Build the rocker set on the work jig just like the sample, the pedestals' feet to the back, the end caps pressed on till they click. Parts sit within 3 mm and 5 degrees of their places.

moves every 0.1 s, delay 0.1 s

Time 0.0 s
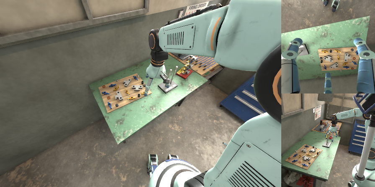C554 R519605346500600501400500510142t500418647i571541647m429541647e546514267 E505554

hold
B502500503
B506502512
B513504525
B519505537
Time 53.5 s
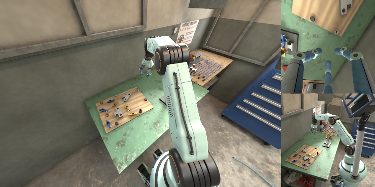C547 R510624428495599509457489589040t500473647i524514647m476514647e528543336 E463547

R472556508496511498500
R473555507497511499500
R474553506497510499500
R479542505497507499500
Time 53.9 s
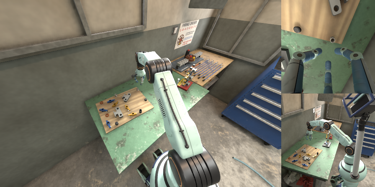C547 R498648431499600503473497596040t500473647i524514647m476514647e520561346 E463547

R486529504498505499500
R493514502499503500500
hold
hold
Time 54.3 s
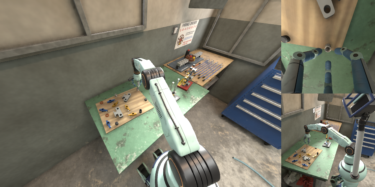C547 R492659432500600500479500598040t500473647i524514647m476514647e516575351 E463547

hold
hold
R500511500
R499521499
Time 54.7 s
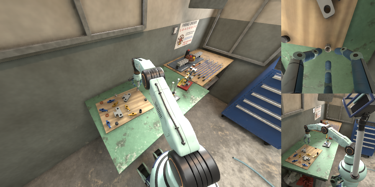C547 R493659432500600500479500598040t500473647i524514647m476514647e516575351 E463547

R499524499
R500520500
R500512500
R500504500501500500500
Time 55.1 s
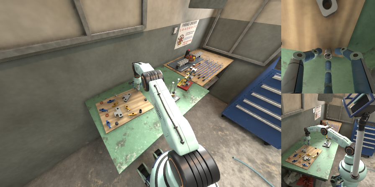C547 R492669432500600500479500598040t500473647i524514647m476514647e516580352 E463547

R500500500
hold
Rt500506500i495497500m504497500
hold
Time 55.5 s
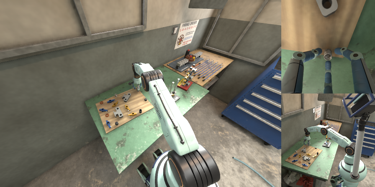C547 R492669432500600500479500598040t500473647i524514647m476514647e516580352 E463547

Rt500506500i495497500m504497500
Rt500506500i495497500m504497500
Rt500506500i495497500m504498500
Rt500506500i495497500m504498500
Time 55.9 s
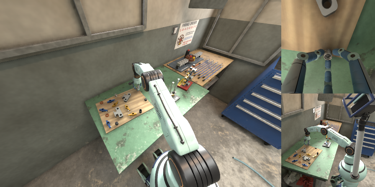C547 R492669432500600501479500598024t500482647i518510647m482510647e516579352 E463547

Rt500506500i495497500m505498500
Rt500501500i499499500m505497500
Rt500503498i495497497m504498498
Rt500506497i491495495m507495496
Rt500508496i490495495m507496495
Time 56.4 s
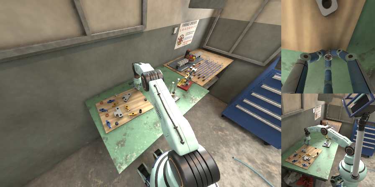C547 R492669432500600501479499598020t500484647i516509648m484509648e516579352 E463547

Rt500507497i492495496
hold
hold
R500487500
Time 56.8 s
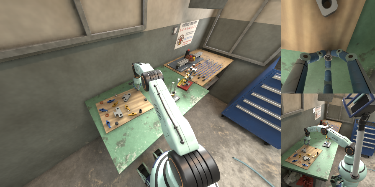C547 R492669432500600501479500598018t500485647i515509647m484509646e516579352 E463547

R502473499
R513465493
R526463487
R537463483
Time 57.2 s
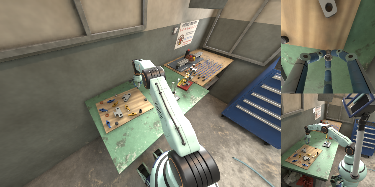C547 R496657430500600501479499598018t500485647i515509647m484509646e519566348 E463547

R544465480t500508496i491494495m509495496
R546467479i490493494m510494495
R546467479t500509496i489493494m511494495
R546466478
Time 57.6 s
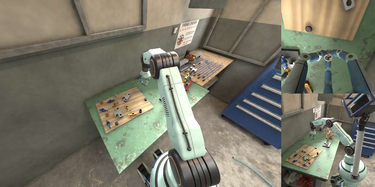C547 R513644423500600501479499598017t500485646i515509646m484509646e526550341 E463547

R546466478
R546467479
R546467479
R547466479
